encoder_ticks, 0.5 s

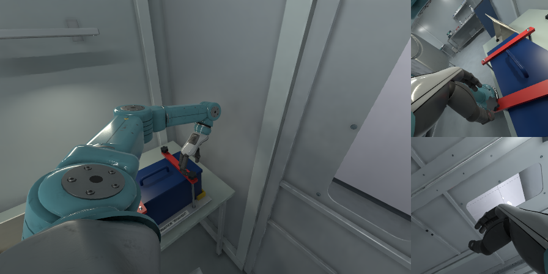R joints -12 30 23 131 15 -57 5, 433 -444 1026, 43 -31 -85, 89 -1 46, 30, tips 15 24 124, 21 69 125, 4 69 125. L joints 67 72 -71 68 98 -115 -159, 328 540 993, 0 0 -100, 91 41 0, 63, tips 15 -8 125, 21 -86 126, 4 -86 125. Torso joints 384. Base. Head 57 33. Camera 93 75 1461, 46 70 -54, 84 -54 0
1908,2387,2306,3542,2223,1403,2108,30,15,24,124,21,69,125,4,69,125,2813,2863,1236,2818,3161,737,237,63,15,-8,125,21,-86,126,4,-86,125,384,0,0,2048,2697,2423

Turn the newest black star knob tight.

1909,2389,2306,3544,2224,1400,2109,30,15,24,124,21,69,125,5,68,125,3041,2889,1032,2907,3301,742,397,51,15,-14,125,21,-81,126,4,-80,125,382,0,0,2048,2697,2423
